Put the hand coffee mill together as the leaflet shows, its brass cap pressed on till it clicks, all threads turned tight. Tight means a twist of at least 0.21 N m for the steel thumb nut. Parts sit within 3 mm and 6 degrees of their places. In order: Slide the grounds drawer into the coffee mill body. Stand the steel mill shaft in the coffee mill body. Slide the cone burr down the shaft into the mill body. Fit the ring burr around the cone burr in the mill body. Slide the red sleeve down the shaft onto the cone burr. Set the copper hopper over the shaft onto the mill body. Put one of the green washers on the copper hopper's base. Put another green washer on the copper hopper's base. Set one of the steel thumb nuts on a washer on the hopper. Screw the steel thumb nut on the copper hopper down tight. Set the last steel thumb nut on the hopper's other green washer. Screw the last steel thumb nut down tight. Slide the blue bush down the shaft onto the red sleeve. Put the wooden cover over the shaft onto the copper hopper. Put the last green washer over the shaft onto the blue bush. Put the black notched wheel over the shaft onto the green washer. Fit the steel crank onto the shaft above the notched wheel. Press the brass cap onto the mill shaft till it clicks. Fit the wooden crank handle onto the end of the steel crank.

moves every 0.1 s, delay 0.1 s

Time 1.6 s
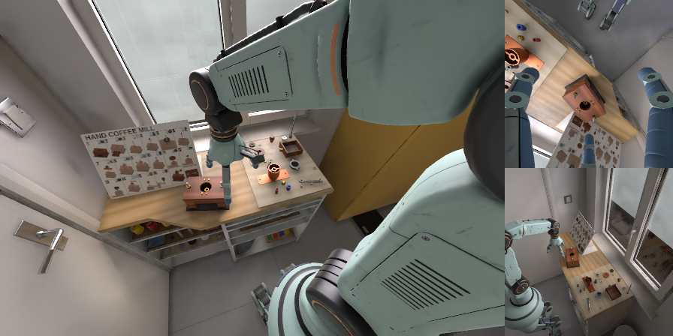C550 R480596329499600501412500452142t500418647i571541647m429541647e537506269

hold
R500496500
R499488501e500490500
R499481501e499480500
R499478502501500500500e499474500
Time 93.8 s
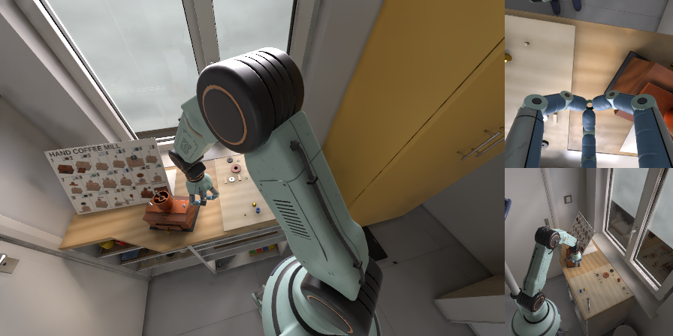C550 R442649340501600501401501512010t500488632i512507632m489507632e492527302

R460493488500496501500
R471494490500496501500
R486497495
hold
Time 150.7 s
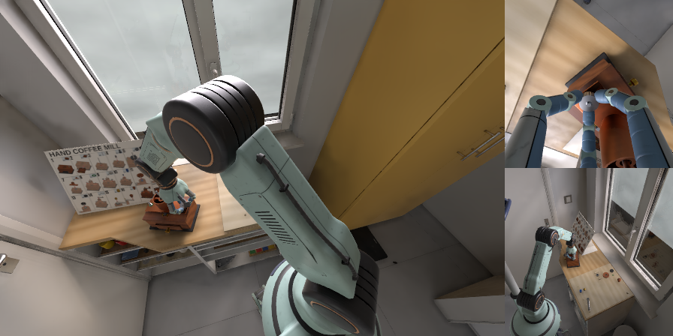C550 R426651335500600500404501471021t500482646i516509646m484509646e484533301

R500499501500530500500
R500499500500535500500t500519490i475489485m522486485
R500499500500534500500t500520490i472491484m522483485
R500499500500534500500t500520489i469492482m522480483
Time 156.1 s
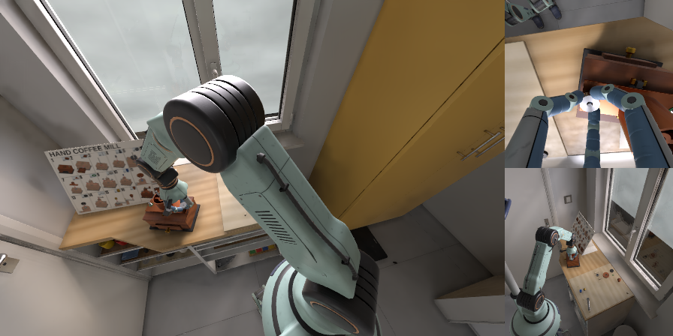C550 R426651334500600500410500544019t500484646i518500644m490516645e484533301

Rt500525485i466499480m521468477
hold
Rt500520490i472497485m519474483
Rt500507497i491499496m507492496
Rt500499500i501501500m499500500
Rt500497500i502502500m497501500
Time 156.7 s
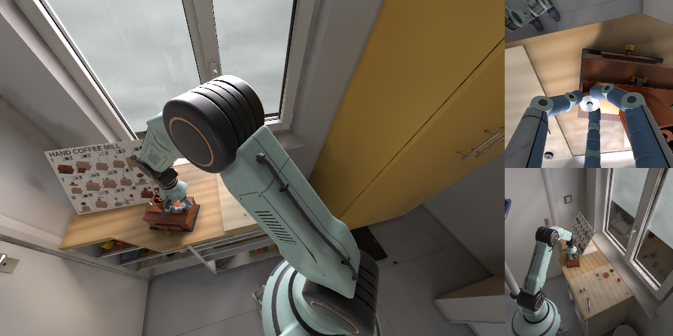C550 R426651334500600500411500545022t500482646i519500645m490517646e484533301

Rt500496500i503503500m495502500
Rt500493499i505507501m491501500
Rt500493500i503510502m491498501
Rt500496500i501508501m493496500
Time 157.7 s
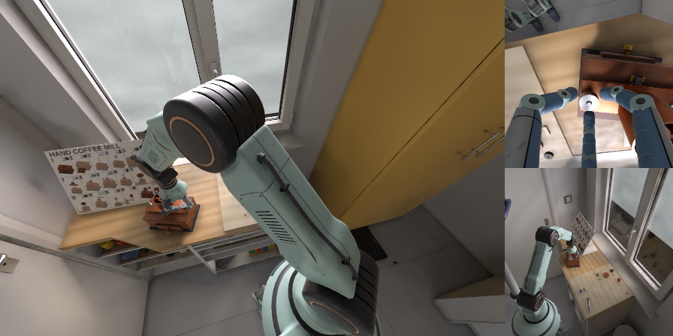C550 R426651335500600500411500546036t500474646i522513646m478513646e484533301

R503478503500499500500
R510479512500497500500
R519487523500494500500
R526497533500491500500
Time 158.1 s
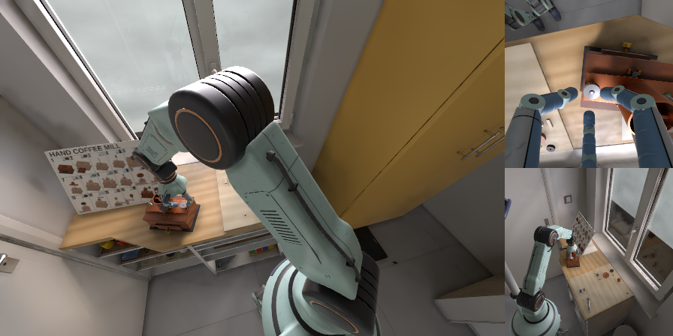C549 R429643338500600500410500543037t500474646i523513646m478513646e489529302

R531506538500490500500
R533513540500490500500
R532517539500490500500
R531519538500490500500
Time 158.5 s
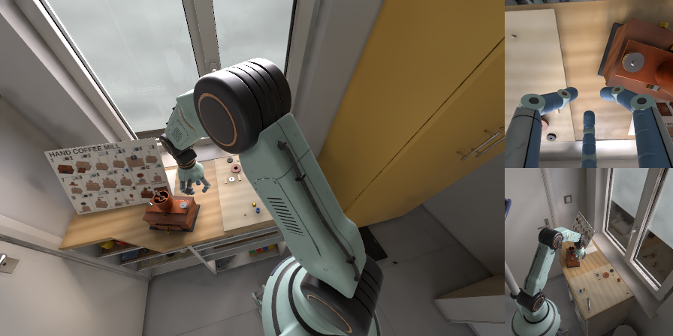C550 R443647355500600500404500528037t500474646i523513646m478513646e494531311

R531520538501490500500
R531522537501490500500
R531524537500490499500
R530526537501490499500
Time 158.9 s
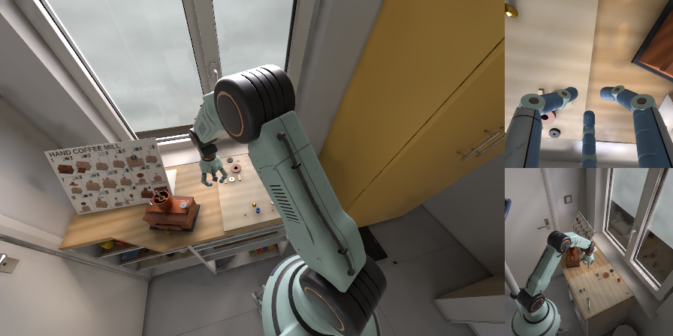C550 R457656372500600499401500513037t500474646i523513646m478513646e498538322

R527526533501491500500
R521523525501494500500
R514518517501496500500
R507510508
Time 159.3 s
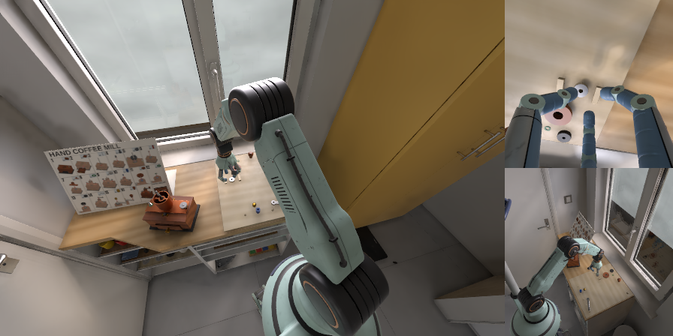C550 R467666385500600500400500501037t500474646i523513646m478513646e501546330

hold
R500500500500500500500
hold
hold
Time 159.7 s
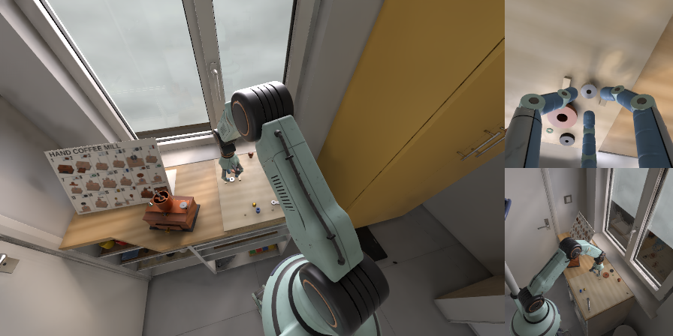C550 R468668386500600500400500500037t500474646i523513646m478513646e501546331

R500510499
R501519498
R501520499
R500513500
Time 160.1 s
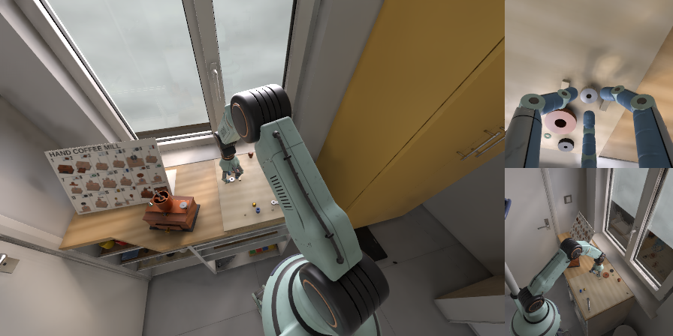C550 R469673385500600500400500500037t500474646i523513646m478513646e500550333

R500507500
R500502500
hold
hold
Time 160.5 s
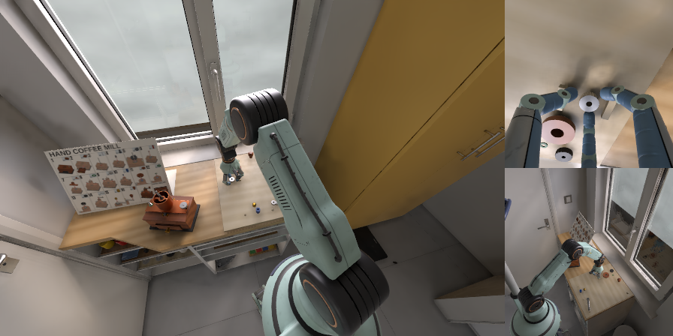C550 R469676386500600500400500500037t500474646i523513646m478513646e499551334

Rt500504500i497498500m503498500
hold
Rt500504500i496498500m504498500
Rt500504500i496498500m504498500
Rt500504500i496498500m504498500
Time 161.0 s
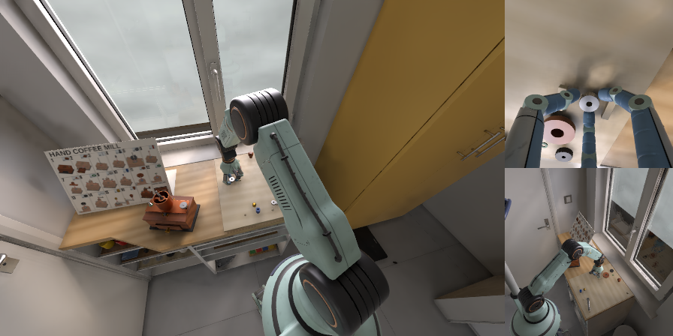C550 R469676386500600500400500500029t500478646i520512646m481511646e499551334

Rt500504500i496498500m504497500
Rt500504500i501500500m499500500
Rt500505498i493496497m507496497
Rt500510495i485491492m515491492
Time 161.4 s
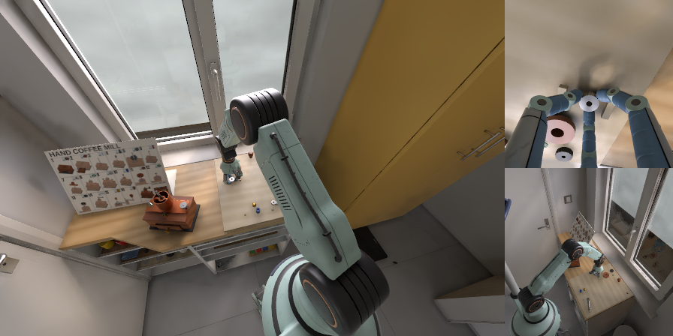C550 R469676386500600500400500500024t500482647i518511646m482511647e499551334

Rt500515492i479488488m521487488
Ri481489489m520488488
hold
hold
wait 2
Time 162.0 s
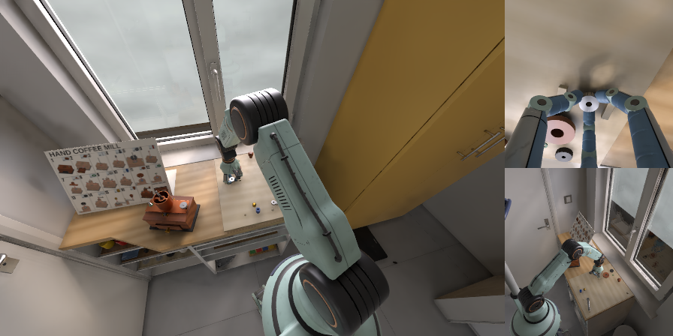C550 R469676386500600500400500500021t500482646i516510646m484510646e499551334

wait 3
R500489500
R498477499
R490469494500503500500
R481464488500506500500
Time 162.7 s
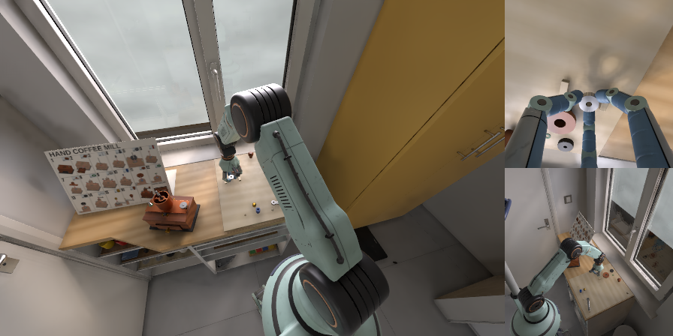C550 R467668385500600500400500502021t500482646i516510646m484510646e500546330

R474462483500507500500
R470462481500508499500
R468463480499509499500
R466463479499510500500
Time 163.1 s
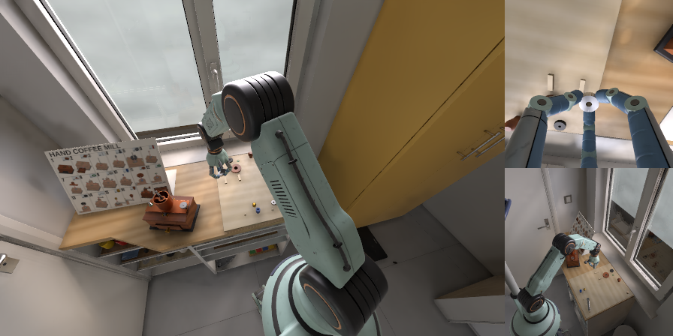C550 R454651377501600500401500514021t500482646i516510646m484510646e497537321

R464464478500510500500
R464466478500510500500
R462467477500510500500
R462469477499510500500
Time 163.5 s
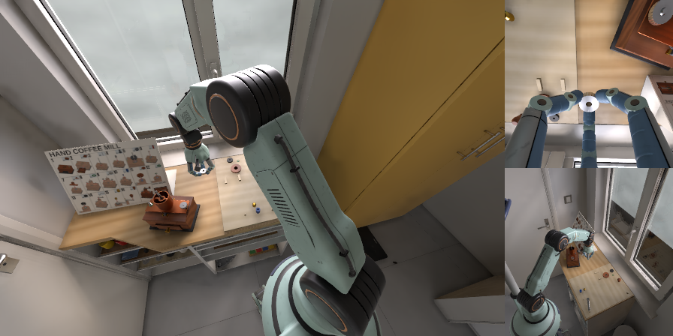C550 R438635366501600501404500530021t500482646i516510646m484510646e493533312

R462472477499511500500
R460473476500511500500
R459475474500511500500
R458479474500512500500
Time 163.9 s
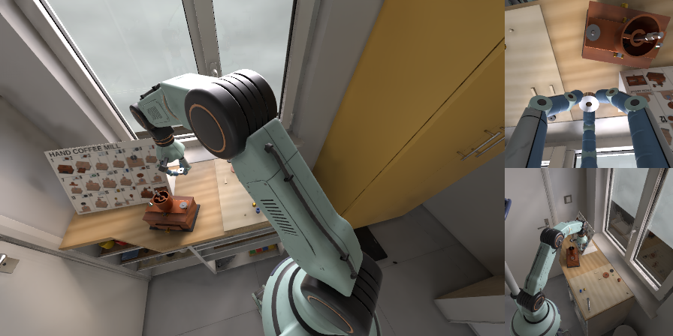C550 R421623356501600500411501545021t500482646i516510646m484510646e487534306

R456484473500512501500
R455492473500512501500
R457505473500512500500
R460519475500511500500
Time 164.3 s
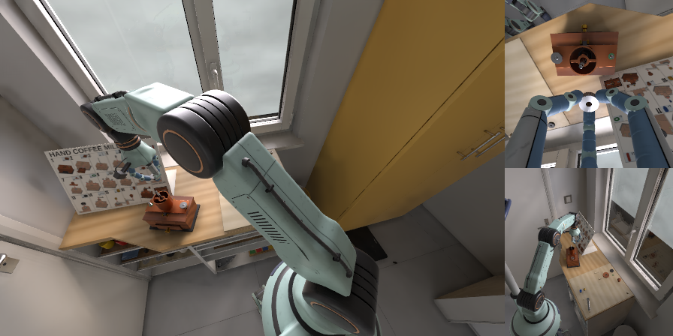C550 R402620344501600500421501561021t500482646i516510646m484510646e476541303

R469534481500508501500
R480543489500505501500
R490543494499503501500
R496534498
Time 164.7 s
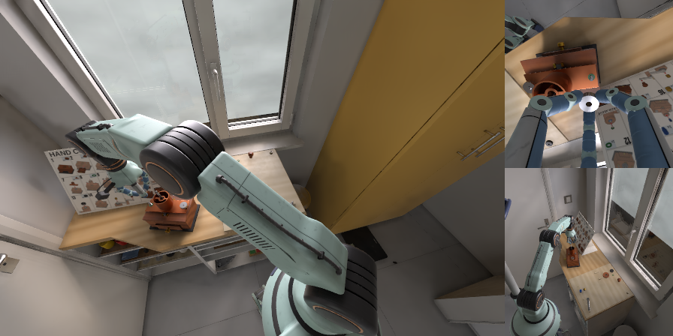C550 R392637338501600499427501568021t500482646i516510646m484510646e467552302

R500519499
R500506500
R501500500501500500500
hold
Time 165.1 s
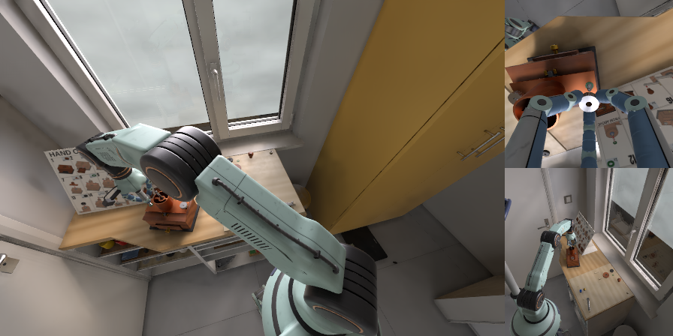C550 R391642337500600500427500568021t500482646i516510646m484510646e466554302

R500499500500500500500
hold
R500501500
R498507497
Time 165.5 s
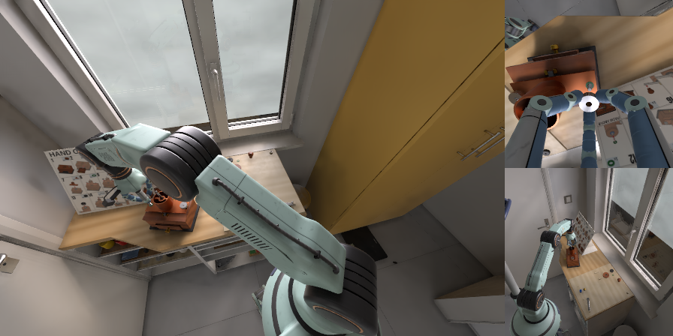C550 R391642337500600500427500568021t500482646i516510646m484510646e466554302

R497512494499500500500
R498511496
R500507501
R501504503
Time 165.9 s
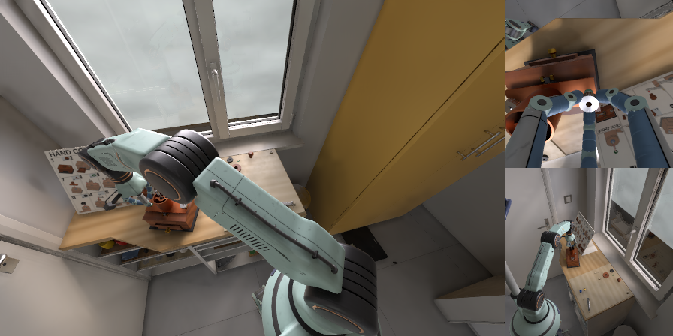C550 R391646336500600499427501568021t500482646i516510646m484510646e465556302

R501503502
R500502501
R500502501
R500503500
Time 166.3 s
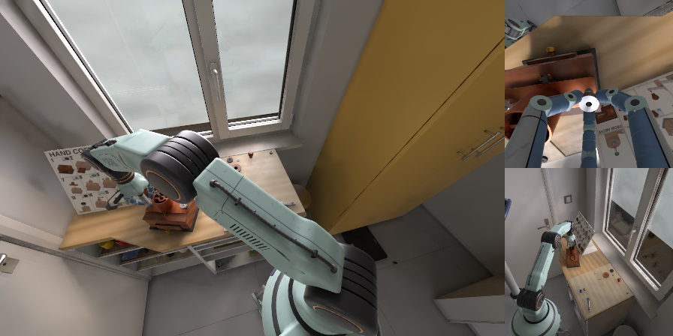C550 R391647337500600499427501568021t500482646i516509646m484510646e465556303

R500506500
R500507500
R500506500
R500503500
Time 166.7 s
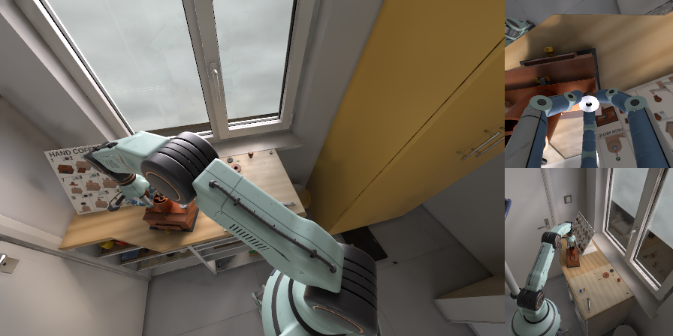C550 R391650337500600499427501568021t500482646i516509646m484510646e465557303

Rt500515492i482490490m518488489
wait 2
Rt500508497i491495496m509494496
Rt500500501i499500500m501500500
Rt500498500i502501500m498501500
Rt500496500i503502500m497502500
Rt500495500i504503500m495503500
Rt500495500i504503500
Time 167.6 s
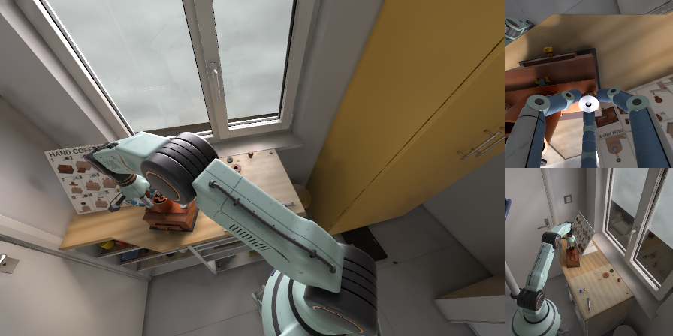C550 R391650337500600499427501568029t500477647i520511646m481511646e465557303

hold
hold
hold
hold
R503499491501501500500
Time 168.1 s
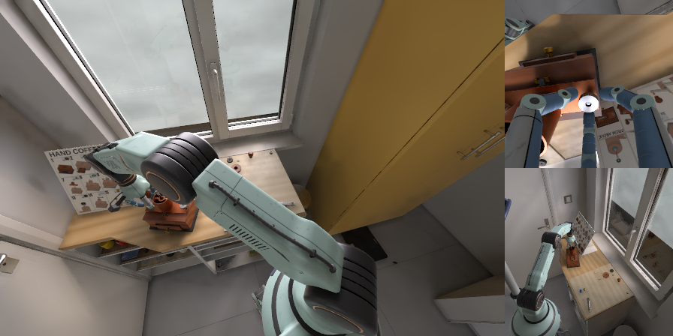C550 R391650337500600499427501568036t500474647i523513646m478513646e465557303

R506498482
R506499482
R504500484
R500500483500500500500m506497498
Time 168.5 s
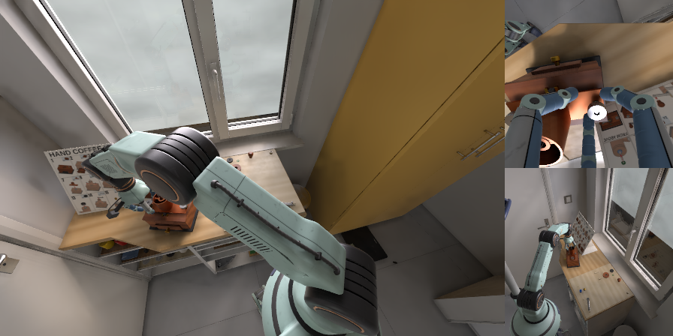C550 R393650330500600500428500569040t500474647i523513646m472515648e466552299

R495500483m508497498
R487501485m510497498
R481501491m509499498
R480501502
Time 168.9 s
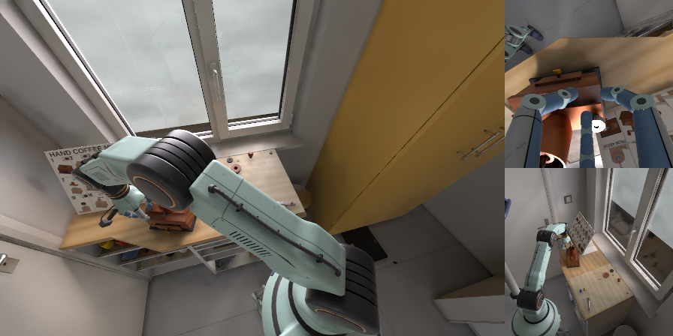C550 R389649324500600500428500569034t500474647i523513646m479509646e464553297

R484501511m503504500
R493501517m498503501
R501500518m496502501
R507500515m494501502
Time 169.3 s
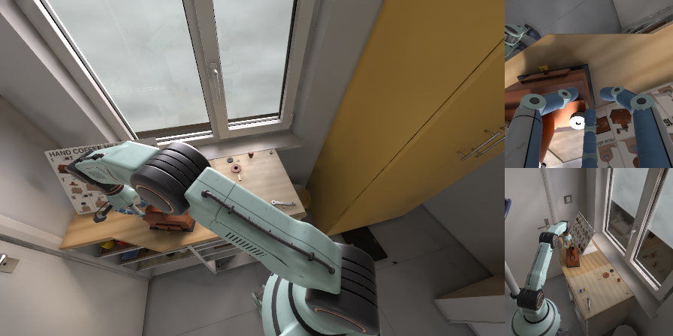C550 R385650330500600500428500569034t500474647i523513646m482513645e462560299

R510500511m494500501
R512501506m492499502
R514501502m492499502
R514500498
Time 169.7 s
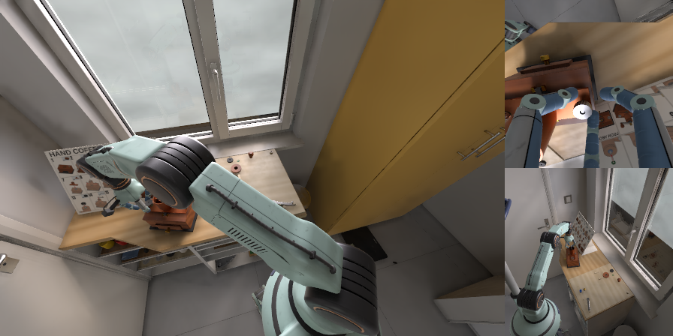C550 R389650333500600500427500569039t500474647i523513646m478520647e464556301

R512500493m496494500
R508500489m499491499
R505500486m501489498
R501500484m505490498
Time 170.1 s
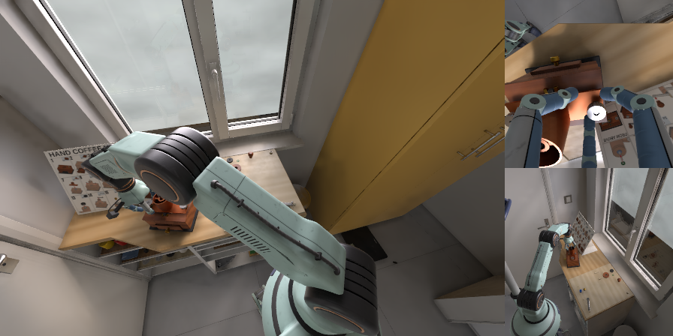C550 R393650330500600500428500569041t500474647i523513646m470514648e466552299

R495500483m507494498
R488500486m505496499
R483500492
R482501502m501502500
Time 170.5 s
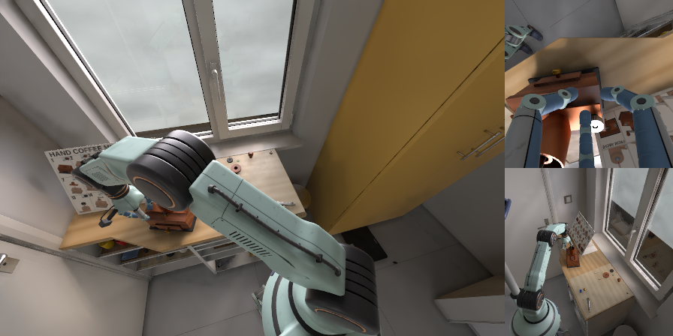C550 R388649324500600500428500569035t500474647i523513646m476506646e464553297

R485501511m501506501
R492501517m498506501
R501501519m496507502
R507502517m495509503
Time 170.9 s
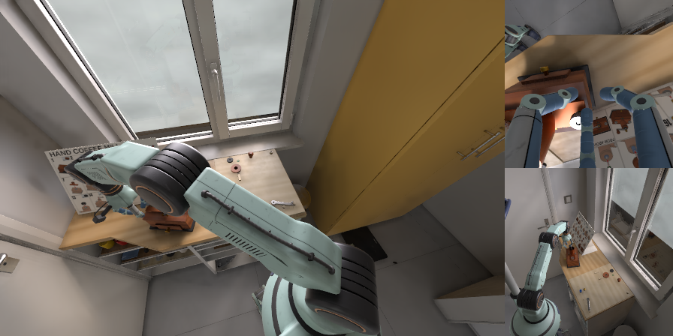C550 R385649330500600500428500569031t500474646i523513646m484509644e462560299

R511502513m491508504
R513501508m489505504
R514501503m491503503
R514501498m492498501
